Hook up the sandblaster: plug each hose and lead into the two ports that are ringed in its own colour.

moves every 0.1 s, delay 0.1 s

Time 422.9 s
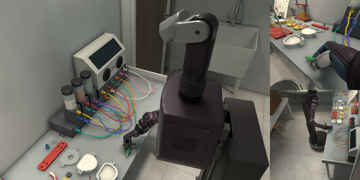C538 R493744435491580441401501516001t513529604i513549605m505537554r492534549l482534544e573673443

R496461517499514495500t501514495i503484494
R495461515498517495500t502517493i504481492
R494463512498518495500t502520492i504479490r499501499
R493465511498518495500t503523490i505476488
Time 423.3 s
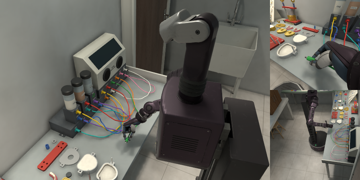C538 R492726443484581443408508538002t513528604i513549606m505538553r492535548l482535543e581659454

R493469513497518495500t503525489i506474487
R493472516497518495500t503528487i506472485r500501500
R493477519497518495500
R493482522496518495500
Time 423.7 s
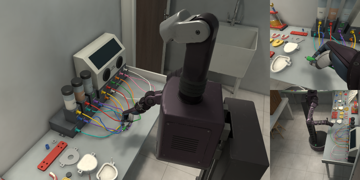C538 R489713450475580446422516560002t513528604i513548605m505538553r491536547l482535543e583660450

R492486525496517495500t502521491i504479490
R492490528496517495500t501513495i502487495m500500499
R492495530496517496500
R491498532496518496500
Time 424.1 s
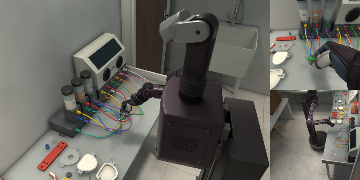C538 R486707462467579448442526577003t513528604i513549605m505538553r492536547l482535543e579663450

R490499533496518497500
R489500533495518497500
R487501532495517497500
R484501531495517497500t502515495i503485494
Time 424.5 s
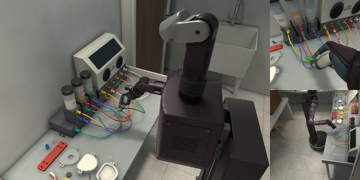C538 R482707475458577452462533586003t513528604i513549605m505538552r492536547l482535543e574665452

R482501529495518498500t502518494i503482493
R481501528495518498500t502515495i503485494
R479501526495517498500t502518494i503482493
R477502525495517499500t503520492i504479491
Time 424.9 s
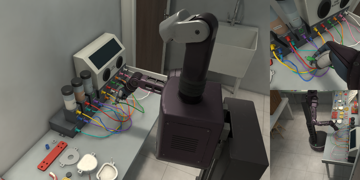C538 R475708488448574458487542590002t513528604i513549606m505538552r492536547l482535543e562668455

R476503523495518500500t503523490i503476488
R476504521495518500500t504525488i502474486
R476507518495517500500t505528487i505472485
R477509515495517500500
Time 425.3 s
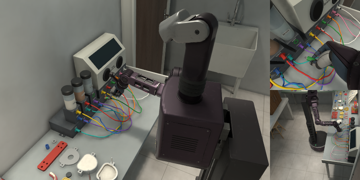C538 R464709500439572466510549586002t512529604i513549606m505538552r492536547l482535543e546670457

R479510512496516501500
R481511508496514501500
R483510506497512501500
R484507506498509501500
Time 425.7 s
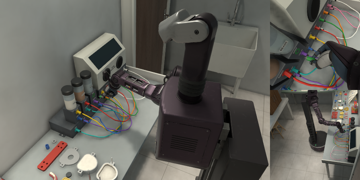C538 R455714506432569476529556578002t513529604i514549606m505538552r492536547l482535543e532670455

R488504504
R492501502t504521491i503479490
R497500501t504513496i502487495
hold
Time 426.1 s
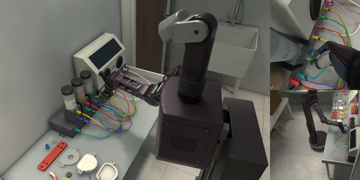C538 R449716508429568480534558574002t513529604i514549606m505538552r492536547l482535543e524669455

hold
hold
hold
hold
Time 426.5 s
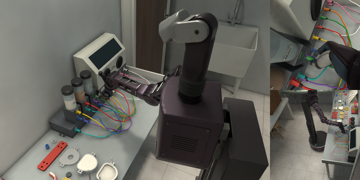C538 R449716508429568480534558574003t515528604i514549606m505538552r492536547l482535543e524668455

hold
hold
R498498500499500498500
R496498501499500497500
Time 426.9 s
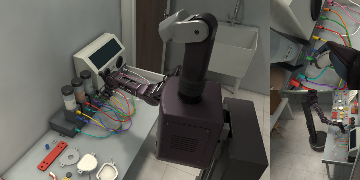C538 R449716509429568480534558574003t515528604i514549606m505538552r492536547l482535543e524668455

R495498502
R495499502
R496499501
R497498500
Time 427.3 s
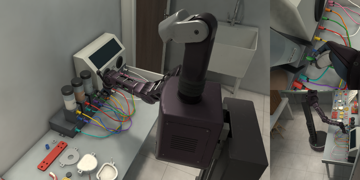C538 R447716510431569479536558573003t514528604i514549606m505538552r492536547l482535543e520666456

Rt502517494i502483493
R498499500t503519492i503481491
Rt503522491i504478490
Rt505525489i505476488
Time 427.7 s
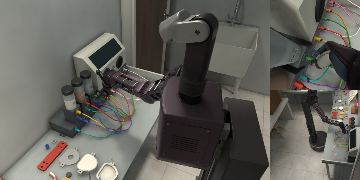C538 R447716510431569479536558573002t513529604i513549605m505537552r492536547l482535543e519665456

R498499499t505528486i506472485
R497499499
R496499499
R494498500
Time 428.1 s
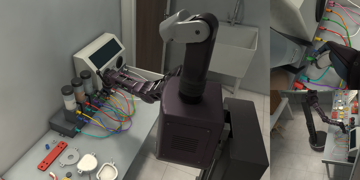C538 R446716510431570479536558573001t512529604i513549605m505537552r492536547l482535543e519665456

R493498500
R493499499
R492499499
hold
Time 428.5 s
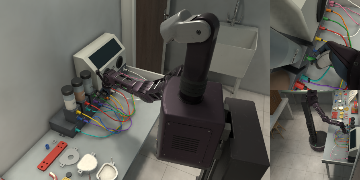C538 R446716510431570479536558573001t512530604i513550606m505537552r492536547l482535543e517665456

hold
R493497500t507526488
R492497500
R491497500
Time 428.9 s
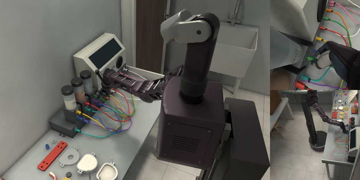C538 R445715510432570479536558573001t511530604i513550606m505537552r492536547l482535543e517664456

R490497500
hold
hold
hold
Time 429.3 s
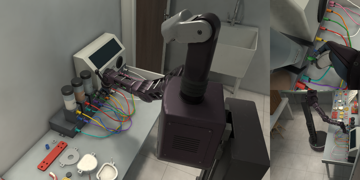C538 R445715510432570479537557573001t511530604i513550606m505537552r492536547l482535543e516664456

R495498499t504514495i503484494
R499498499t501500500i500499500
R499498499500499501500t500498500i500502500
Rt500496500i500504500
R499499499t500494500i500505499m500500502r500500501l500500501
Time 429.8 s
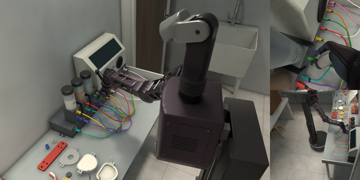C538 R445715510431569479535558574004t511528604i513553606m505537552r492536547l482535543e517664456

Rt501495500m500499503r500500503l500499504
R505500497i500502499m500499507r500499503
R508500496t501499501i500499500m500499507r500498505l500499502
R509500495i500499500r500499503l501499503
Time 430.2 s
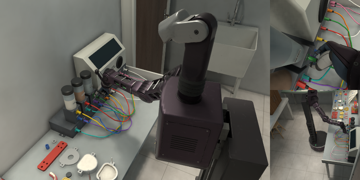C538 R445715510431569478535558574011t512523604i513557605m505537555r492536550l482534546e518665456

R509499495m500500504r500500503
Rm500500502r500500502l501499502
R502500498l500500502
Rm500501501r500500501
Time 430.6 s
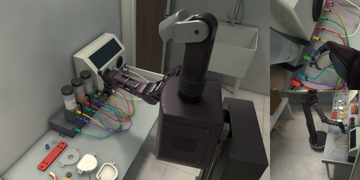C538 R449715509431569479535558574010t512523605i513556605m506536562r492535554l482533548e522667455

Rr500500501
Rt500506500i500495500r500499501
R500501498
R500502497t500506500i500495500
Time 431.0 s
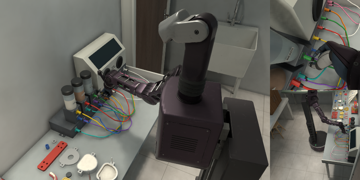C538 R449715509431569479535558574009t513524605i513555605m506537562r492534555l482533550e522667455

Rt500506500i501495500
Rt500505500i501495500
Rt500506500i501495500
Rt500503499i500498499
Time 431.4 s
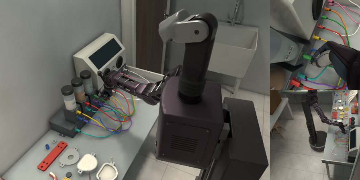C538 R448716508431569479535558574000t512531605i513549606m506537563r492534555l482533550e522667455

Rt501509497i501492497m500500499
Rt501514495i502487495m500500497r500500498l500500498
R500498500t501516494i502485495l501500498
R500497500m500500497r500500497
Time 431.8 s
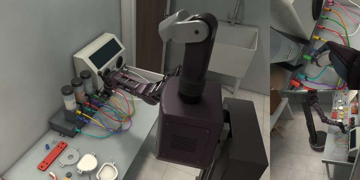C538 R448716508431569478535558574000t512532605i513548605m506537561r492534555l482533549e522667455

R499497501t502515495m500500497l501501498
R497498501r500500498
R495498500m500500497r500500498l500500498
R493498500
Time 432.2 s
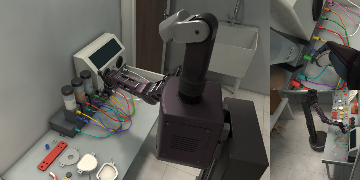C538 R448716509431569478535558573000t511533605i513548606m506537558r492534552l483534547e521667456

R491498500m500500497r500500498l500500498
R489498500
Rm500500498r500500498l500500498
hold
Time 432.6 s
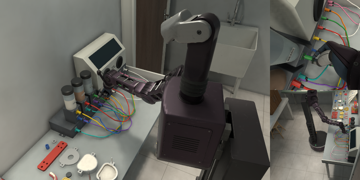C538 R448716509432570478536558573000t509534604i513550606m506537555r492533550l482534545e520666456

Rm500501498r500501498l500501499
hold
Rt505515494i504481493m500500499
R490496499t506523489i505473487r499501500
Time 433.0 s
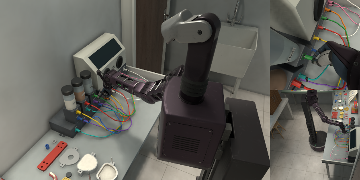C538 R448716509432570478536558573000t509535604i513550606m506538553r492534548l482534543e519666456

R489495498t506526487i505470485
R485494499
R485496498i505469484r500501499l500501499
R485496498
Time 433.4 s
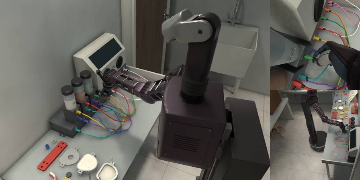C538 R448715509432570479537558573000t508538603i513552607m506538553r491535548l482535543e519666456

R484496499r500501499
hold
hold
R484495498t508523488i507466483
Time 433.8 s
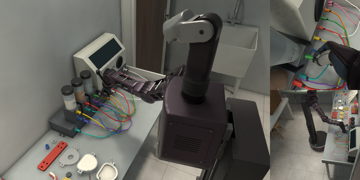C538 R447715509433571479537558573000t508539603i512553607m506538553r491536547l482535543e518665456

R483494496t508524487i507465482
R482495497
R482495499
R484495500
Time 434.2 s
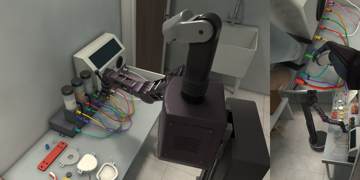C538 R446715508433571479538557573000t510540603i512554607m506538553r491536547l482535542e517665455

hold
hold
R488497500t506520489i507467484m500500501r500500501l500500501
R492496500t504504497i503482493m500499504r500499503l501499503
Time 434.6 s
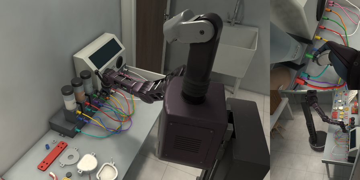C538 R446714508433571479538558573000t510540603i512553607m506537553r491536547l482535543e517665455

R499493501t503485501i501500498m499499508r500498507l501498505
R508489501t502479502i500507499m499500506r500499505
R519481499503498501500t502477502i501507499m500500503
R529478495504496499500t500487501i500506499m500500502r500500502l500500501e537505507
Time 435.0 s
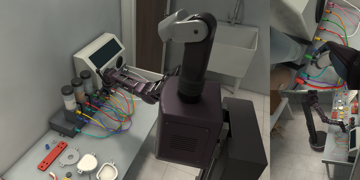C538 R448712509432570479536557574009t513526604i513558606m505537560r491534553l482534547e521667456

R536478490507493498500t500496500i500502499m500500502l500500501e548500511
R539480486509490497500m500500503r500500502l500500501e558491516
R540483482510489497500i500499500l500500501e562480520
R540484479511490496500m500500501r500500501l500500501e561473518
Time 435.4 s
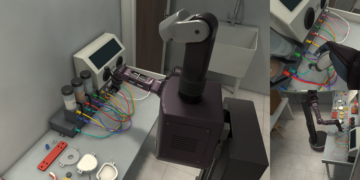C538 R463703505436575480529547583018t513518604i513561605m505536562r492534555l482533548e541667460

R539483478511492496500e555468514
R538482478511493497500e549472507
R536482479510495497500e542481498
R531483483509497498500e534484496
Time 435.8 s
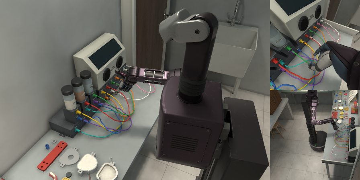C538 R480696496442581486521531593018t513518604i513561605m505536563r492534555l482533549e565655465

R518489490505499499500e520489498
Re507495500
R499500500
hold
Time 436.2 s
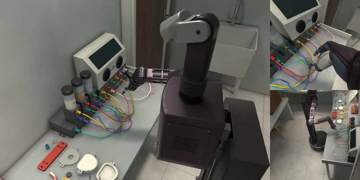C538 R487692493443582491520525595018t513518604i513561605m505536563r492534555l482533549e574651464

hold
hold
hold
hold
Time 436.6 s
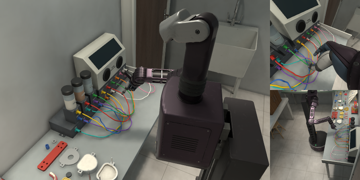C538 R487692493444582490520525595018t513518604i513561605m505536563r492534555l482533549e574651464

hold
hold
hold
hold
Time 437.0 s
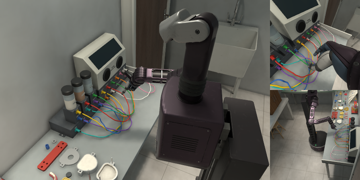C538 R487693493444582490520525595018t513518604i513561605m505536563r492534555l482533549e574651464

hold
hold
hold
hold
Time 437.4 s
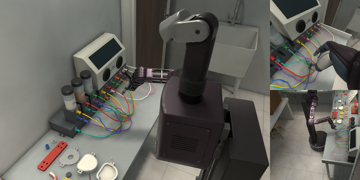C538 R487692493444582490520525595018t513518604i513561605m505536563r492534555l482533549e574651464

done
